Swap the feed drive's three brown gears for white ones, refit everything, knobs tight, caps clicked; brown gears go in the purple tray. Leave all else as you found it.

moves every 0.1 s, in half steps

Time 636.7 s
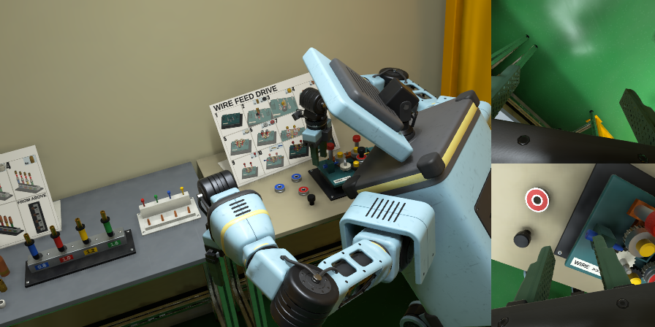C533 R525751625500600500555500584043e594709662 L463719481500600500446500416110e500680415

R420572482500470500500
R434584486500472503500
R456580491500474503500e468530485
R475564496500478503500
R488540498500484503500
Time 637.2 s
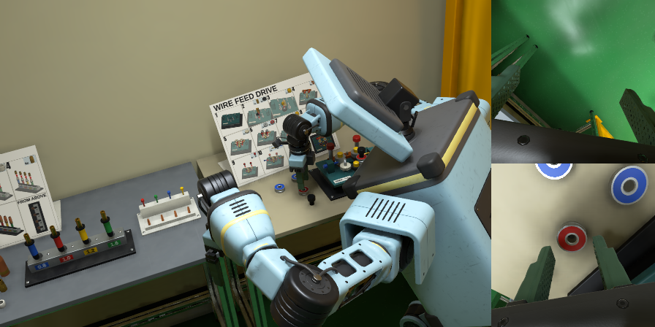C533 R512770622500600500534500594043e581717657 L463720481500600500446500416110e500681415

hold
R500504500500498500500
hold
R500500500
R500508500
R500522500
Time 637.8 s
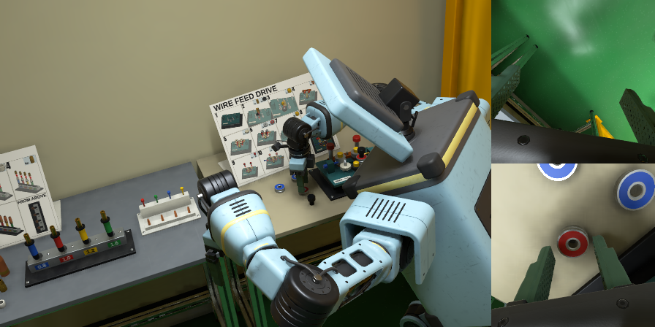C533 R512772622500600500532500595043e581718657 L463719481500600500446500416110e500681415

R500530500
R500526500
R500516500
hold
hold
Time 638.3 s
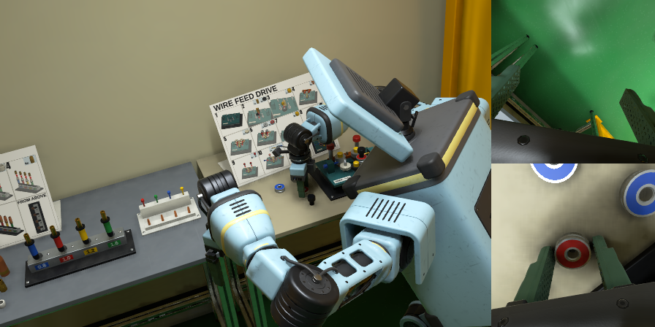C533 R512777622500600500532500595043e581721656 L463719481500600500446500416110e500681415

R500500500500500500460
R500500500500500500460
R500500500500500500462
hold
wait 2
R500478500
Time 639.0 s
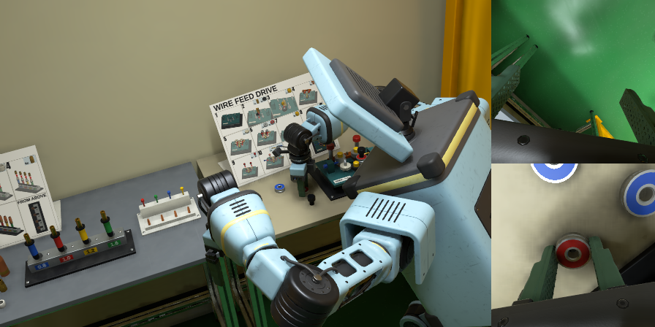C533 R512777622500600500532500595035e581721656 L463720481500600500446500416110e500681415

R503452500500504500500
R513424503500512500500
R526410506500520500500
R547410512500526500500
R567420515501532498500
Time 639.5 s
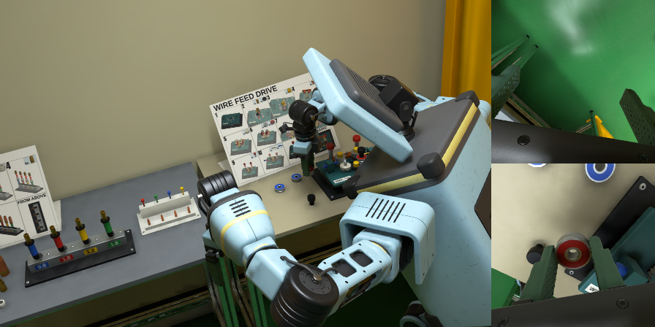C533 R520756624499600500547500588035e586713659 L463720481501600500446500416110e500681415

R583434518500534500500e572466525
R592448520498536499500e584470523
R596466521498536499500
R593480521500532497500
R574496516500528497500
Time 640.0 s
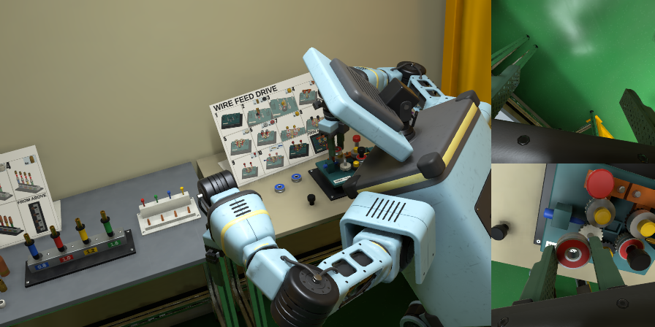C533 R544745629499600500572500569035e608707665 L463719481501600500446500416110e500681415

R548506510498524499500
R523508503
R507502501500504500500
hold
R500500500
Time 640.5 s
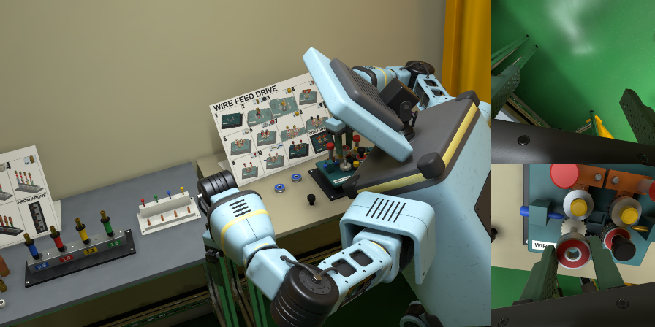C533 R548746630499600500578501563035e615707665 L463720481500600500446500416110e500681415

R500504500
R500516500
R502526501
R502528501
R500524500
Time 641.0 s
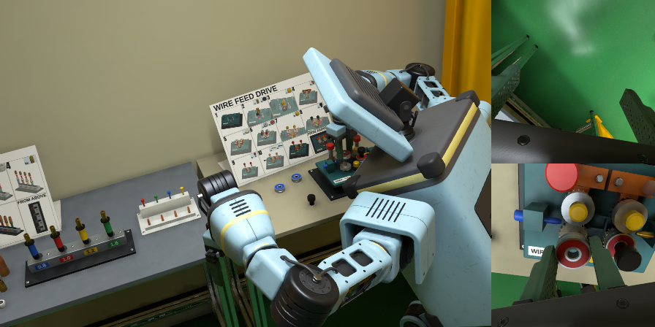C533 R549752630499600500578500563035e616709665 L463719481500600500446500416110e500680415

R500520500
R500520500
R500526500
R500528500
R500524500
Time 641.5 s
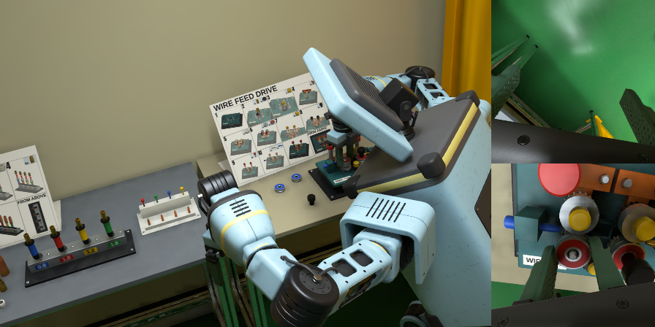C533 R549758630499600500578500563035e617712665 L463719481500600500446500416110e500680415

R499518502
hold
hold
hold
R499504502500500500514
R499504502500500500507
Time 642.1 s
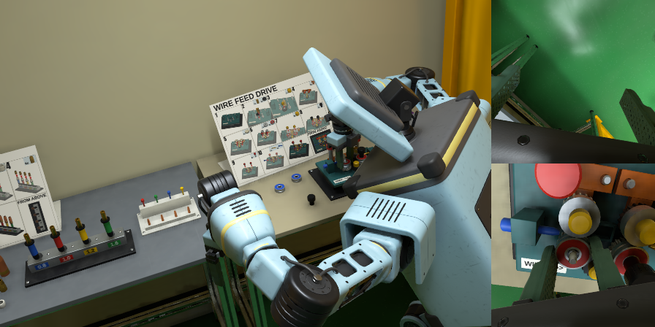C533 R548760630499600500578500563036e617713665 L463719481500600500446500416110e500680415

hold
hold
R501496498
R501478498
R500458500
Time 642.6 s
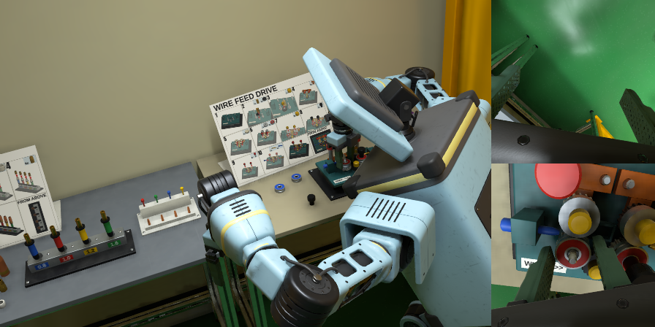C533 R549758630499600500578500563042e617713665 L463720481500600500446500416110e500681415

R497442500500496500500
R494438495501488498500e484470500
R478460482501468498500
R459490467500446500491
R444514458498426499500
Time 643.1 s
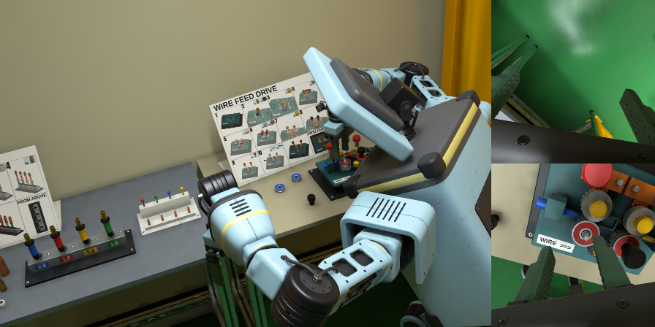C533 R544747626500600500561500579040e609708665 L463719481500600500446500416110e500680415

R438524453500414500500
R436532452500408500500e421512483
R438536453500402500500e427510480
R439538454499400502500
R444542455499402502500
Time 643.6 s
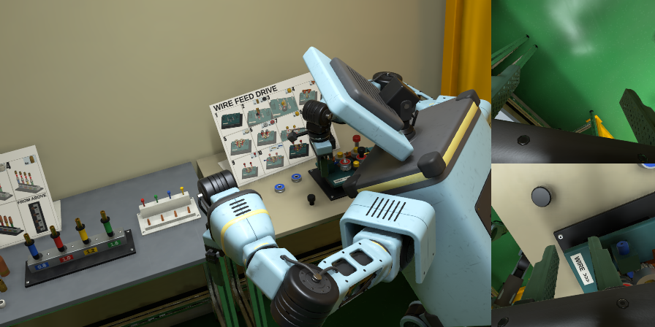C533 R527756614500600500478500598033e587712660 L463719481500600500446500416110e500680415

R450546460499406502500
R458544466499412502500
R472536477499426502500
R484526487499440502500
R491514495502464501500
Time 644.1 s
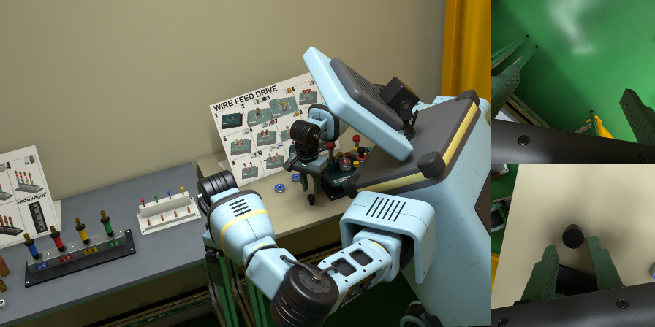C533 R517766606500600500417500556033e577718654 L463720481500600500446500416110e500680415

hold
R500500500
hold
R502502501
R501518498
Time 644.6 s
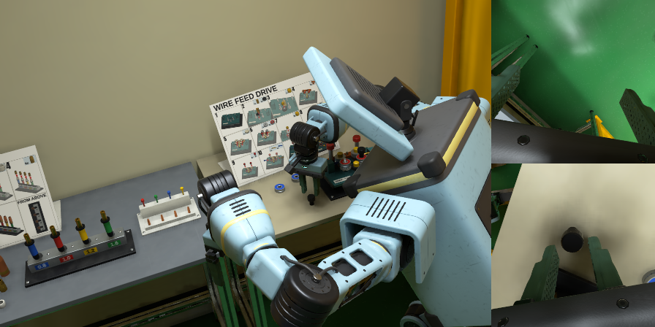C533 R517767606500600500415500552033e576718654 L463719481500600500446500416110e500680415

R501534498
R500532500
R500522500499500502500
R500512500
hold
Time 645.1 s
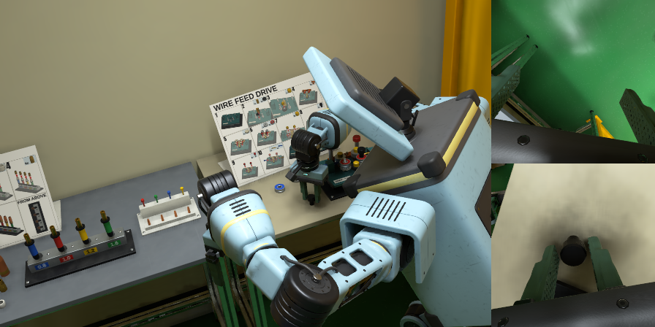C533 R517773606499600500415500552033e577722654 L463719481500600500446500416110e500680415

R500500500
R500500500500500500467
hold
hold
hold
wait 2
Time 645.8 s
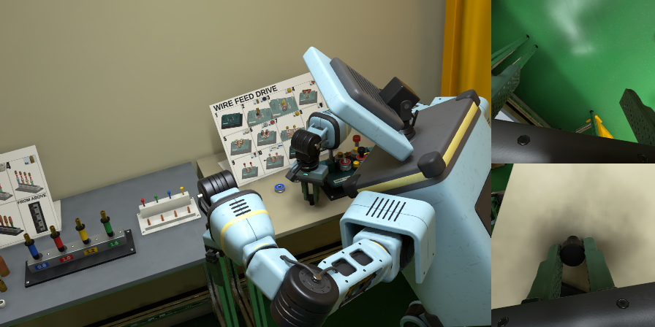C533 R517774606500600500415500552024e577722654 L463719481500600500446500416110e500680415

R500480500e497480503
R503460503500494500500e499472504
R514448511500470500500
R528444523500446500500
R542442531498428499500
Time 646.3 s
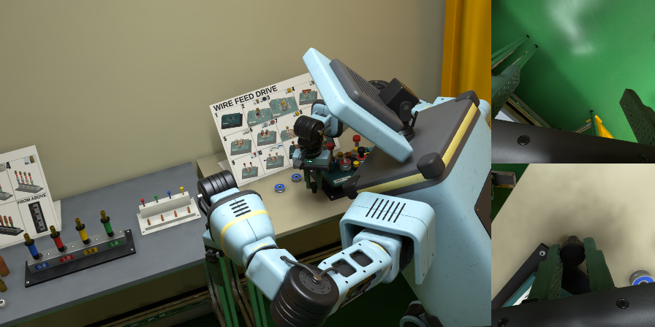C533 R521762609499600500403499526024e580715656 L463719481500600500446500416110e500681415

R550442537500416497500
R553446543500406500500
R556450545500400500500
R562456547501398498500e572480522
R564464548501400498500e573484518
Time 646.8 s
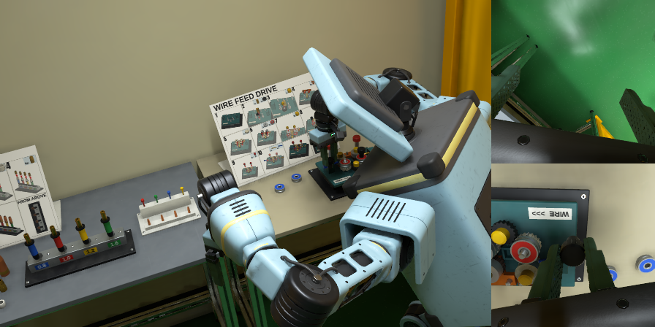C533 R537748621499600500420500440024e597710663 L463719481500600500446500416110e500681415

R561476549498404499500e574494513
R555488544498410499500e569502509
R542498534500422500500e555504505
R529506521501438498500e536506503
R512506510501464498500e519502502
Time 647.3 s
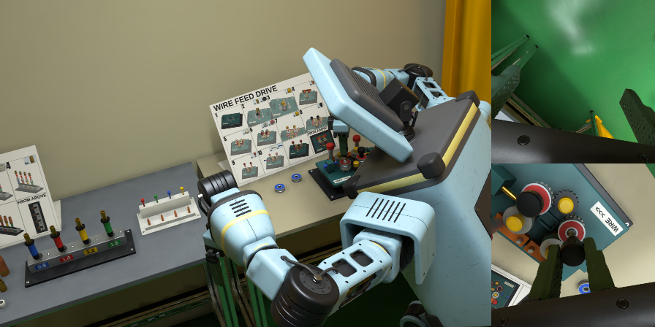C533 R548746630500600500478500403024e614710665 L463719481501600500446500416110e500681415

R503502503
hold
hold
R500510500
R500518500498500499500
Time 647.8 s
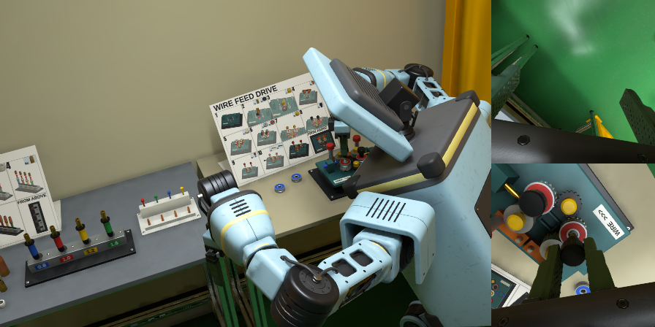C533 R549748630500600500480500402024e614710665 L463719481500600500446500416110e500680415

R502520501
R500518500
R500516500
R500516500
hold
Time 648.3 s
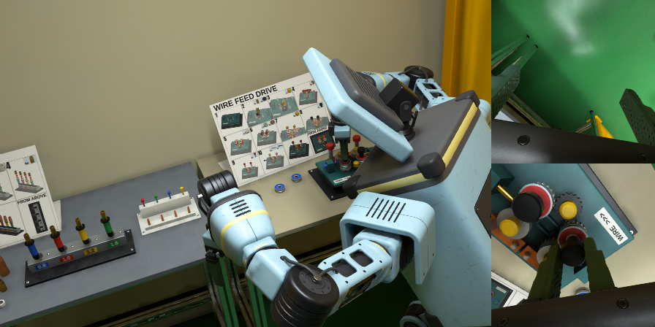C533 R548752630501600500480500402024e615712665 L463719481500600500446500416110e500680415

hold
hold
R502506501500546500500
R502506501500590500500
R502506501500606497500
R500506500501608498500e500494500
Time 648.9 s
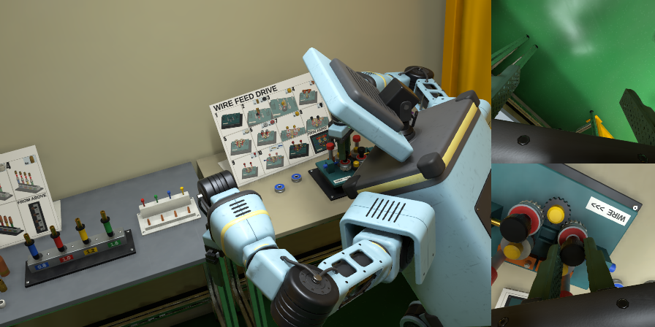C533 R548752630501600499434500425024e615712665 L463720481500600500446500416110e500680415

R500506500501610498500
R502506501501610498500
R502506501501608498500
R502506501501608496500e502496501
R500506500501610496500
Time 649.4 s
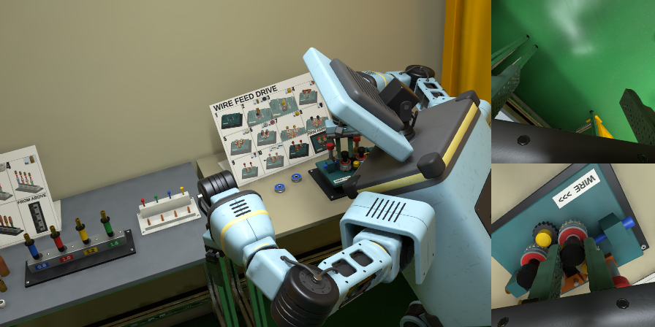C533 R549752630500600499401500516024e616711665 L463720481501600500446500416110e500681415

R500506500501610496500
R500506500501608496500
R500506500501608496500e497498500
R500506500501608496500
R500506500500610497500
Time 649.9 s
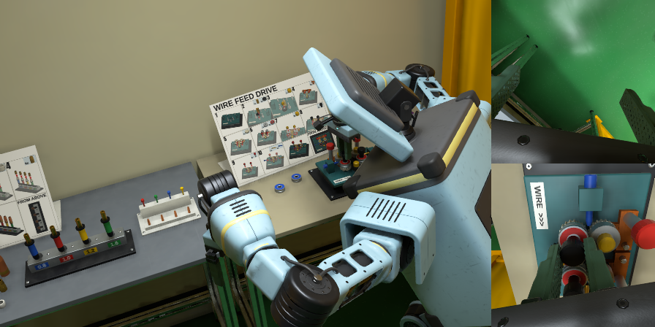C533 R549752630500600499461501592024e616710665 L463719481500600500446500416110e500681415

R500506500500610497500e500496500
R500506500500610497500
R500506500500608497500
R499506502501608496500
R500506503501610496500e496494499
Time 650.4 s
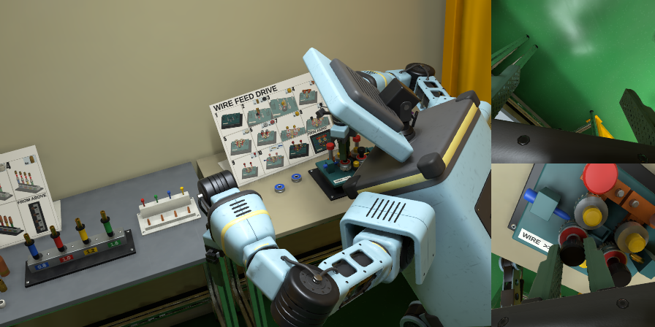C533 R549752630500600499557500582024e616710665 L463719481500600500446500416110e500681415

R500506503501610498500
R500506503501610498500
R500506503503608497500
R500506503503608497500e496492499
R500506503501610496500
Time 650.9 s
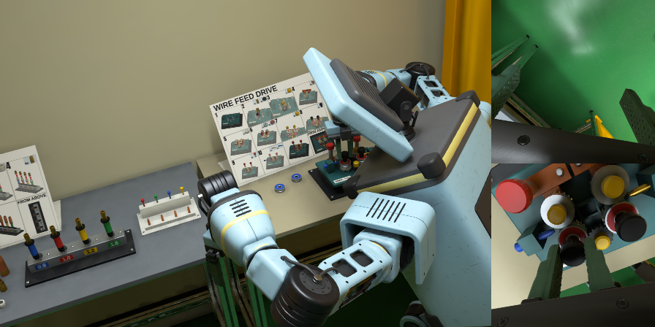C533 R548752630500600499600500496024e616708665 L463720481500600500446500416110e500681415

R502506501501610496500
R502506501501602496514
R502506501501564496509
R502506501500524497500
hold
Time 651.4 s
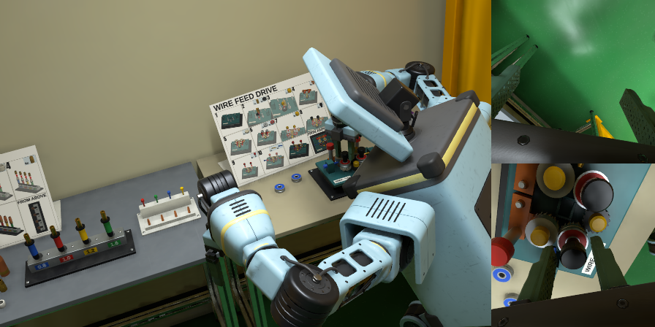C533 R549753630501600499575499433038e616708665 L463720481501600500446500416110e500681415

hold
hold
R500500500500500500505
hold
R500500500500492500500
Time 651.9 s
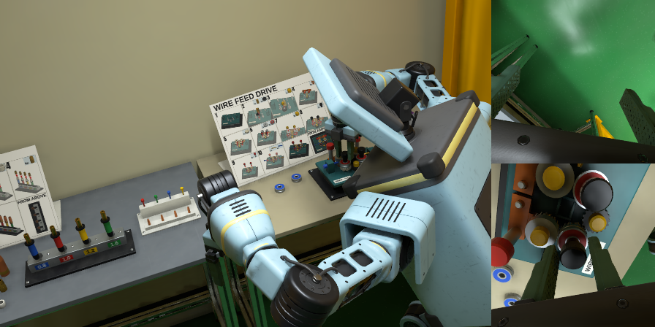C533 R549753630501600499575499433033e616708665 L463719481500600500446500416110e500681415

R500500500500454500500
R500500500500414500500e496498499
R500500500499394502500
R500500500499390502500
R500500500499388502500e500502500
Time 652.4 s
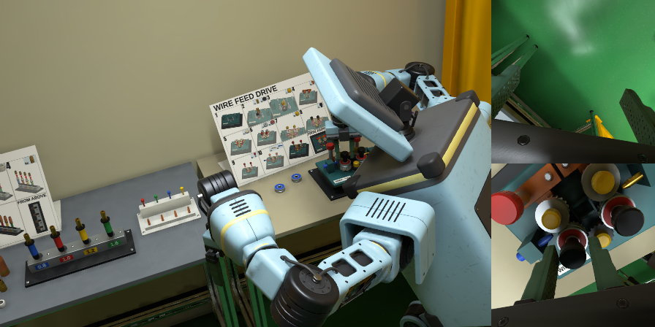C533 R549753630501600500600499501033e616709665 L463719481500600500446500416110e500680415

R500500500499388502500
R500500500499390502500
R500500500499390502500
R500500500499388502500e498498499
R500500500500388500500
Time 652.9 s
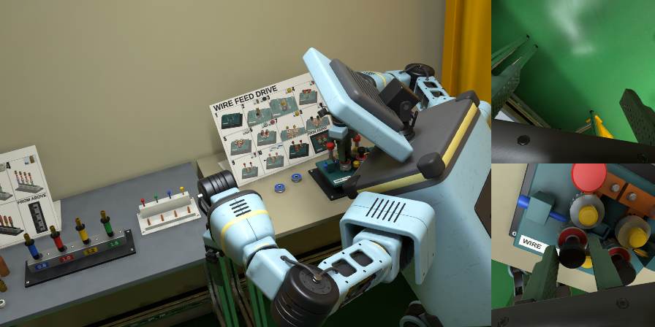C533 R549753630501600499549500587033e616710665 L463719481500600500446500416110e500681415

R500500500499390502500
R500500500497390500500
R499500502499390502500e500502500
R500500500499388502500
R500500500499388502500
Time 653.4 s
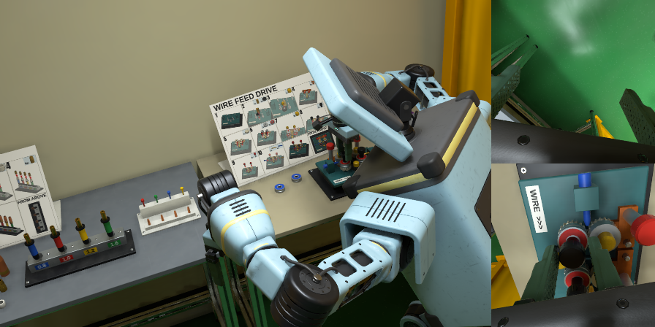C533 R549752630501600499450501586033e616710665 L463719481500600500446500416110e500680415

R500500500499390502500e500502500
R500500500499390502500
R500500500499390502500
R500500500500388500500e496498499
R500500500500388500500
